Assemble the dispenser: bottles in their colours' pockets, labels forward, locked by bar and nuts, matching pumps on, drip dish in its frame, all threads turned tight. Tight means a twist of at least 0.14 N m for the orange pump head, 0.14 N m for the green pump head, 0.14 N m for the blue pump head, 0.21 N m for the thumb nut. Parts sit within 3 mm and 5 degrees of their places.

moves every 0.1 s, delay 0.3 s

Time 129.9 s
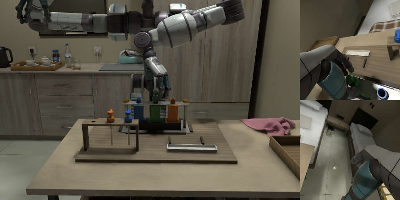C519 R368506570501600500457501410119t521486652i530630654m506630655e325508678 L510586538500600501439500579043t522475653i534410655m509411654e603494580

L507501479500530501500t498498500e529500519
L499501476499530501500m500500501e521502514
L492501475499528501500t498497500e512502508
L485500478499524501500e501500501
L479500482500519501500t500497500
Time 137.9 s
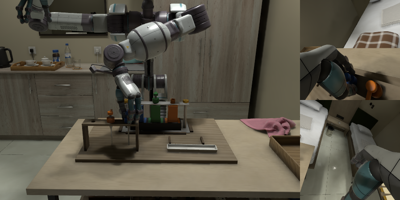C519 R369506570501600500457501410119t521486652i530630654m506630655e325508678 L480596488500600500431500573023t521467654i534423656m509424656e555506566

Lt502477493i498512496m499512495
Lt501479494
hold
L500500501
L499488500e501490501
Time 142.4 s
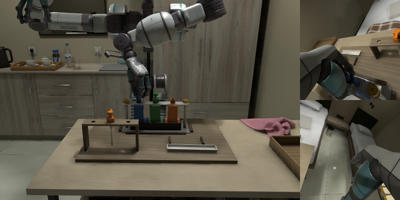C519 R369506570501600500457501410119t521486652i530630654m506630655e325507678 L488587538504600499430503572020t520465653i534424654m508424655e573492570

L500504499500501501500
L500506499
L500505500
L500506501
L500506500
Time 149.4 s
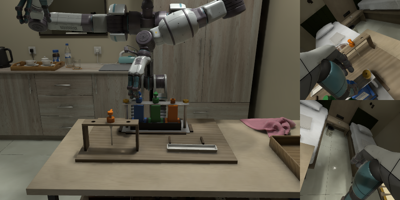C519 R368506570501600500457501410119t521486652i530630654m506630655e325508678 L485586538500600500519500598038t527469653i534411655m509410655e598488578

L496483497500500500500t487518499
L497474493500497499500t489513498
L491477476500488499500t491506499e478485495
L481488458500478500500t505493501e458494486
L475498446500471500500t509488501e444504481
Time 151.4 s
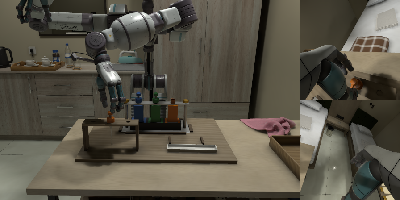C519 R369505570500600500457501410119t521486652i530630654m506630655e325507678 L462584489500600500432500574050t521477653i534407655m509406655e539500567

hold
hold
hold
L500508500t500499500i500502500m500503500
L501516499500499500500t500496500i500505500m500506500
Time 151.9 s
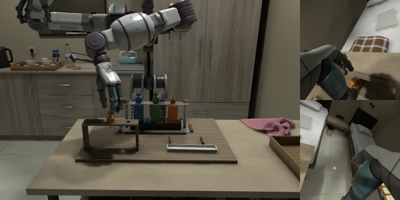C519 R369506570501600500457501410119t521486652i530630654m506630655e325507678 L462585489500600499432500574050t521477653i534407655m509406655e539500567

L501521499i500505500
L501520499t500496500i500505500m500506500
L501518500t500496500i500505500m500506500
L500516501t500496500i500505500m500506500e495507499
L500509500t500496500i500506500m500506499
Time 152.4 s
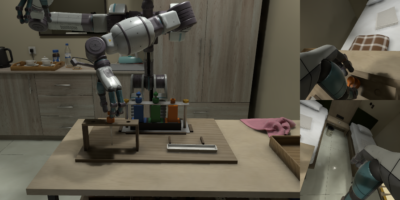C519 R369506570501600500457501410119t521486652i530630654m506630655e325507678 L462591488500600500432500573042t521474653i534412655m509412655e538505567

Lt500496500i500506500m500506500
Lt500495500i500506500m501505500
Lt500495500i500506500m501505500
Lt500494500i500506500m500506500
Lt500499500i500506500m500501500
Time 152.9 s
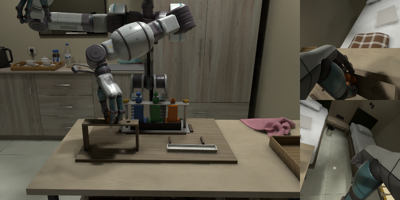C519 R369506570501600500457501410119t521486652i530630654m506630655e325507678 L462596488500600499432500573029t521470653i534420655m509421655e538507567

L500502500t501494499i499502499m500502499
Lt501485496i499505498m499505497
Lt502477493i498508496m499510495
Lt502476493i498510496
Lt502477493i498512496m500511495
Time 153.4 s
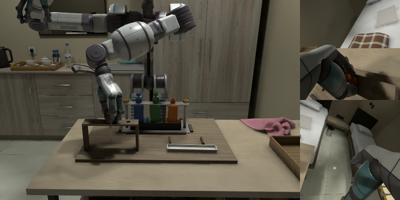C519 R369506570501600500457501410119t521486652i530630654m506630655e325507678 L462596488500600499432500573023t521468654i534425655m509424655e538507567

Lt502478494
L500498500m499511496
L500485500
L500468499
L500449499e504471502
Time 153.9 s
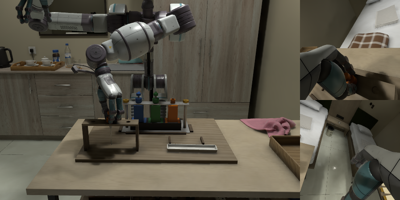C519 R369506570501600500457501410119t521486652i530630654m506630655e325508678 L462596489500600499432500573020t521466653i534425654m509425654e538507567

L501439501e506463504
L502432502e508461505
L506435506e511464505
L517442513e525464506
L531452523e541466507
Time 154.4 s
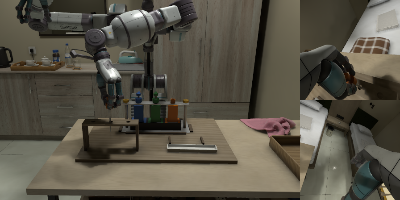C519 R369506570501600500457501410119t521486652i530630654m506630655e325507678 L462574488500600499432501573020t521466653i534425654m508425654e541492568

L545467532500499499500e553470509
L552478537e559476511
L555491540e562484512
L554498540e562490514
Re500500500 L554504540501499499500e560493517
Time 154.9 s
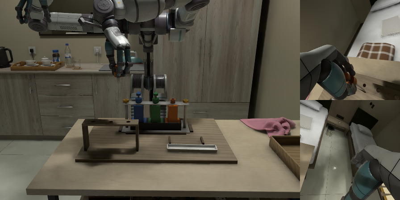C519 R369506570501600500457501410119t521486652i530630654m506630655e325507678 L476549499501600498431502573020t521466653i534425654m508425654e563476572

L554504540e559494520
L555507541e556496522
L555507541501499499500
L554511539
L550519536e548510523
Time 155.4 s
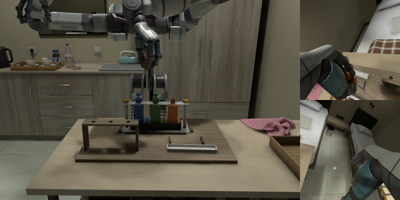C519 R369506570501600500457501410119t521486652i530630654m506630655e325508678 L507549522501600497431503572020t521466653i534425654m508425654e594472582

L535526526501500499500e533512515
L519528515e516510506
L507520506e504507500
L501508501
hold
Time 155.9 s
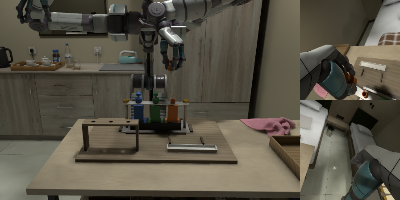C519 R369505570501600500457500410119t521486652i530630654m506630655e325508678 L527557537501600496431504572020t521466653i534425654m508425654e614476591

hold
hold
hold
L501500500
hold
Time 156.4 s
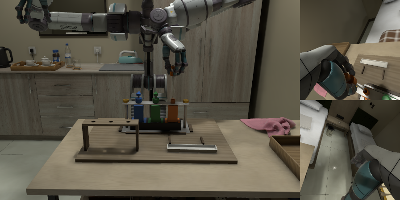C519 R369506570501600500457501410119t521486652i530630654m506630655e325507678 L528560537502600497431503572020t521466653i534425654m508425654e614476591

L501499501
hold
hold
hold
L499507498
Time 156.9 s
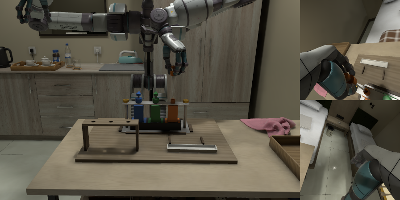C519 R369506570501600500457501410119t521486652i530630654m506630655e325507678 L528560537502600497431503572020t521466653i534425654m508425654e615476591

L499514497
L499523498t501477493
L500528499
L500532500e498516493
L500533500e497515493
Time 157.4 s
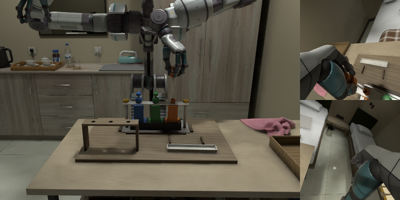C519 R369506570501600500457501410119t521486652i530630654m506630655e325507678 L528563537502600497431504572020t521466653i534425654m508425654e614479590

L500533501e496515493
L500530500e497514494
L499526500e496513494
L500521500e499511496
L500511500e499505498
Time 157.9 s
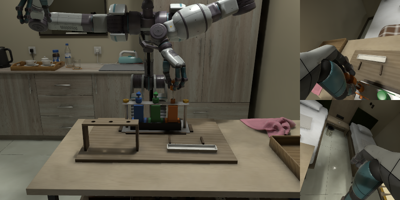C519 R369505570501600500457501410119t521486652i530630654m506630655e325507678 L528580537502600497431503572020t520465653i534425654m508425655e612487586

hold
hold
hold
hold
hold
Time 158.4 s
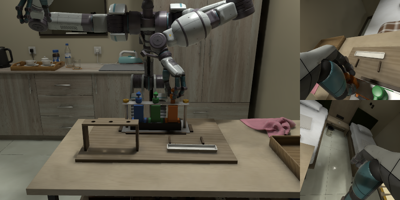C519 R369506570501600500457501410119t521486652i530630654m506630655e325508678 L528587537502600497431503572020t520465653i534425654m508425655e611490585

L500501500501500500500
L500503500
L500504500
L500505500
L500506500
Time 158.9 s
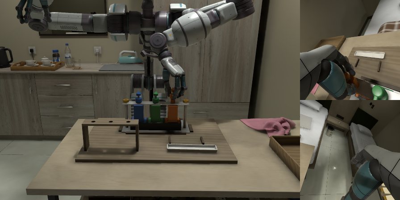C519 R369506570501600500457501410119t521486652i530630654m506630655e325507678 L528587537502600498431503572020t520465653i534425654m508425655e611490585

L500507500
L500506500
L500506500
L500505500
L500500500
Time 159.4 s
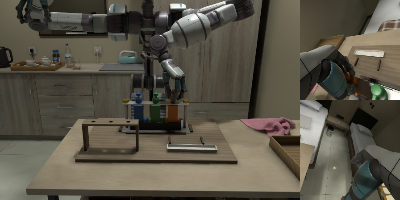C519 R369506570501600500457501410119t521486652i530630654m506630655e325508678 L528590537502600498431503572020t520465653i534425654m508425655e610492584

Lt503478494m500511495
hold
hold
hold
hold
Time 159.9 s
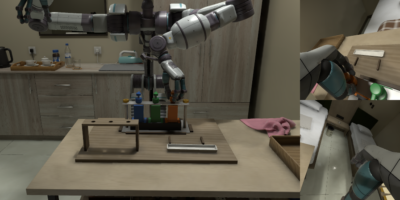C519 R369506570501600500457501410119t521486652i530630654m506630655e325508678 L528590537502600498431503572020t520466653i534425654m509425654e610492584

L500500500t502481495i498510497m500509496
L500499500t501492499i499504499m500504499
Lt500501500i500499500m499500500
Lm499500500
Li500499500m500499500
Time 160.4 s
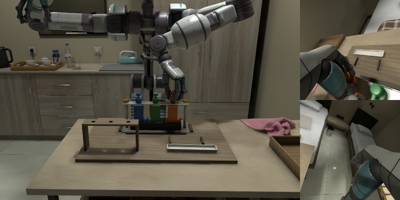C519 R369506570501600500457501410119t521486652i530630654m506630655e325508678 L528590537502600498431503572020t520466653i534425654m509425654e611492584

Lt500500499i500499500
L500500500t500501500i500498500m500498500
L500499500501500500500t500505500i500492500m500492499
L500494501502500501500t501509500i500488500m500486499
L501488501502502502500t501507500m500489500
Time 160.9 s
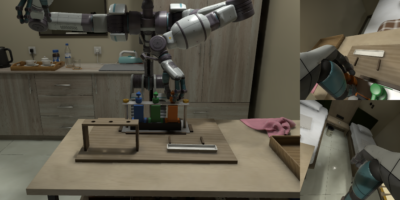C519 R369506570501600500457501410119t521486652i530630654m506630655e325508678 L528590537502600498431503572025t520468653i534423655m509423655e611492584

L508487502502512501500t501503500
L515489501501522501500t501499500i499498500m500499500e534490525
L518494498500528501500t500497500e540494530
L517497492500530501500t500497500e537497530
L514501486500530500500e533501527
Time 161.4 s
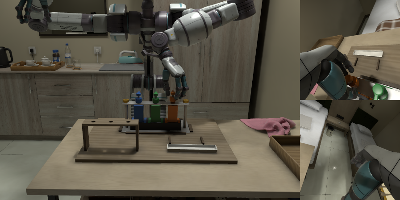C519 R368506570501600500457501410119t521486652i530630654m506630655e325507678 L531586537501600501443500582045t521476653i534411655m509410655e618490590

L508499478499529501500t499497500e525502522
L500502476500529501500e516504514
L492500475500529501500t499497500e509500508
L485499478499525501500e500500500
L480501482499519501500e493500493
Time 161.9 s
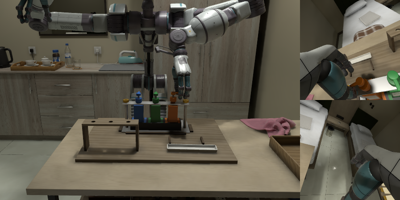C519 R369506570501600500457501410119t521486652i530630654m506630655e325508678 L536585531501600501486499599043t522474653i533411655m509410654e632490601

L476501489500511501500e487499488
L475501496t501497500e486500487
L477500505e489500490
L480500513e492499493
L487500520e496500497
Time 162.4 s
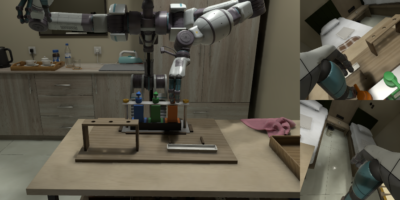C519 R369506570500600500457501410119t521486652i530630654m506630655e325508678 L527585522501600501520499598042t520473653i533411655m509410654e627489597

L494501523t502501500e503500502
L502501524t502503500e509502507
L509500521t502504500e515500512
L517501516t501505500e517501515
L522501510e519502517
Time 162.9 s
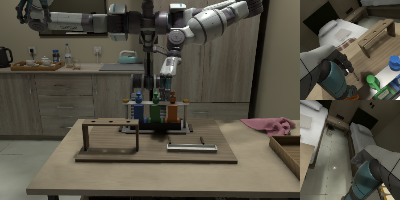C519 R369506570501600500457501410119t521486652i530630654m506630655e325508678 L520585530501600501520499598038t521469653i533411655m509410654e627489596

L523501502t499504500e519501517
L523501494t498503500e515503514
L519498484t497502500e508498509
L513502480
L504499477t497499500
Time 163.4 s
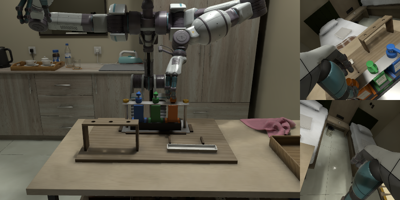C519 R369506570501600500457501410119t521486652i530630654m506630655e325508678 L529586536500600501520499598043t524474653i533411655m509410654e635490604

L497502477
L489501479t498497500
L483500484t499496500e483498484
L479500492e481496484
L476500499t501496499e484497486
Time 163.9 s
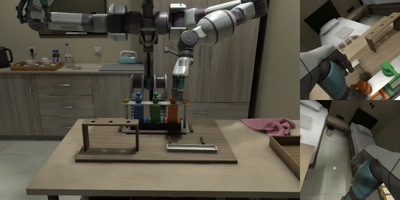C519 R369506570501600500457501410119t521486652i530630654m506630655e325508678 L532586526501600501520499598046t520477653i533411655m509410654e632490601

L477499507t502497499e487499489
L482503516t503497500e493503493
L488500520t503499500e499499499
L496500523t503501501e503499503
L504500523t503503501e510501508
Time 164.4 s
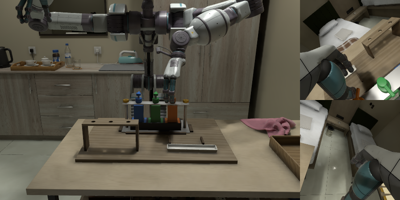C519 R369506570501600501457501410119t521486652i530630654m506630655e325508678 L522586524501600501520499598040t519471652i533411655m509410654e625489595

L511501521t502504501e515503512
L514500515e517501514
L514499508t499504500e513499512
L510503505t496505500
L506501501t494508501
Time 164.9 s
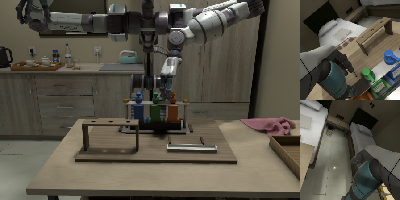C519 R368506570501600500457501410119t521486652i530630654m506630655e325507678 L522586535501600500520500598039t525470653i533411655m509410654e630489599

Lt492510501
Lt491511501
Lt490509501i500501500
L500500500t493501501i500504500m500503500
L495497498t494496500i500508500m500507500
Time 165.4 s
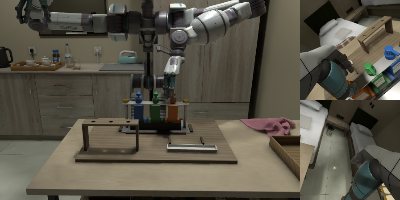C519 R368506570501600500457501410119t521486652i530630654m506630655e325507678 L525586536500600501519499598037t528468653i533411655m509410654e632489601

L494487496t496492500i500510500m500510500
L497472496t498496500i500505500m500511500e500485504
L506474486500499500500t500497500i500506500m500505500e502486506
L517489469500498500500t500501500i500501500m500499500e502493504
L525511456500497500500t500494498i500504499m500501499e500507498
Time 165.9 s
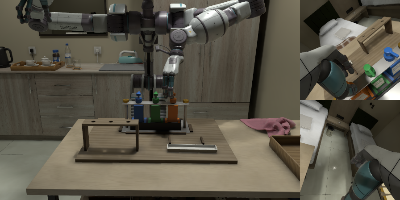C519 R369506570501600500457501410119t521486652i530630654m506630655e325508678 L523583535501600501519499598025t522464653i533419655m509418654e630486600

L527530453500496500500t500499500i500502500m500502500e498516493
L526543455500496500500t500499500i500501500m500501500e494524488
L524544456499496500500t501493498i500504499m500503499e492524487
L523546459499496500500t500500501i501500500m500501500e489526485
L523547460499496500500t500498500i500502500m500501500e488526485
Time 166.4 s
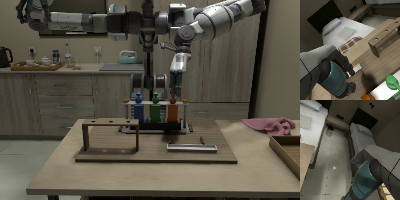C519 R369506570501600500457501410119t521486652i530630654m506630655e325508678 L533585518501600501515499599017t522461653i533424655m509423654e630490599

L523547460499496500500t500494498i499504499m500503499e487528485
L522548461499496500500t500499500i499500500m500500501e486530485
L517545469499497500500t499503501i500498501e487529487
L511537480i501496501m500498501e490524491
L505524491t500503501e494516495
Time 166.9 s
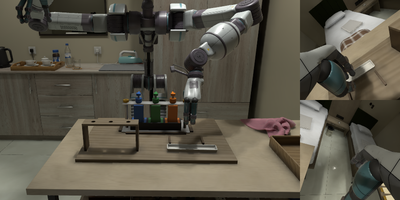C519 R369506570500600500457501410119t521486652i530630654m506630655e325508678 L544608497501600502508498600009t522456652i533427654m509425653e623503591

L502511498e497507498
Le499502499
hold
hold
L500501499
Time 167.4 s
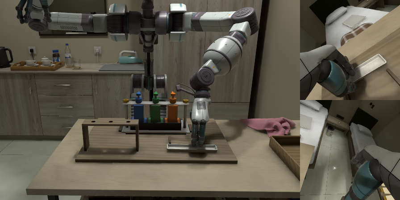C519 R369505570501600500457501410119t521486652i530630654m506630655e325507678 L549621489500600501506499600016t521460653i534424655m509424654e620509588

L501502498500499500500
L501504499
L501504500
L500506500
L500506500
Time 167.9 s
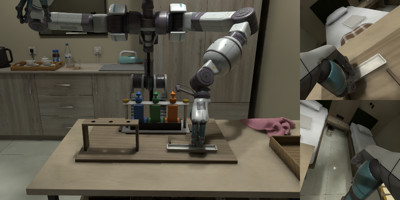C519 R369506570501600500457501410119t521486652i530630654m506630655e325508678 L549622489500600501505499600016t521460653i534424655m509424654e620510588

L500506500
L500506500
L500507500
L500500500
hold
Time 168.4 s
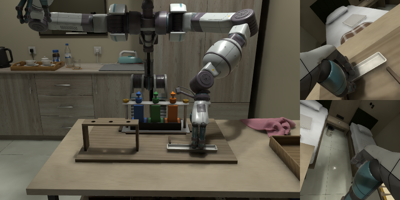C519 R369506570501600500457501410119t521486652i530630654m506630655e325508678 L549625489500600501505499600016t521460653i534424655m509424654e619512588

hold
hold
hold
hold
Lt500498500i500501500m500500501
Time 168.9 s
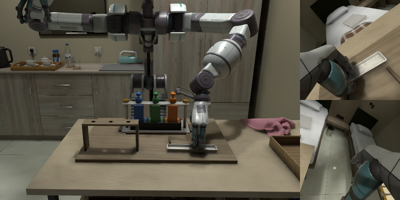C519 R369506570501600500457501410119t521486652i530630654m506630655e325508678 L549625489501600501505499600016t521460653i534424655m509424654e620512588

L500500500t500495500i500505500m500504500
Lt500494500m500505500
Lt500495500i500505500m500506500
Lt500495500i500505500m500505500
Lt500495500i500505500m500505500
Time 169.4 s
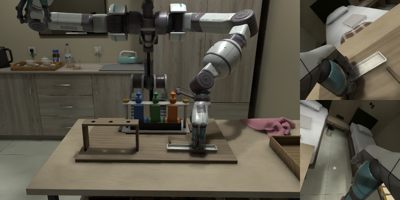C519 R369506570501600500457501410119t521486652i530630654m506630655e325508678 L549625489500600501505499600011t522457653i534426655m509426655e620512588

Lt500495500i500506500m500505500
Lt500498499i499501499m500501499
Lt501491496i499504498m500504497
Lt501484494i498506497m499506496
Lt502483493i498508497m499508496
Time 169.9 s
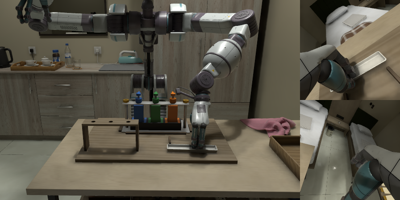C519 R369506570501600500457501410119t521486652i530630654m506630655e325508678 L549625489500600501505499600000t522453654i534432655m509432655e620512588

L500499500
L500487500t502484494
L500470500
L498451503e509471508
L496440507e511465511
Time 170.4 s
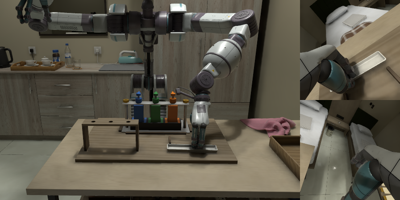C519 R369506570501600500457501410119t521486652i530630654m506630655e325508678 L549624489500600501505499600000t521451652i533432654m509432654e620512588

L492438518499500500500e514464515
L486442530e515468517
L481451541e514473517
L477460549500500500500e514478517
L475468554e512483515
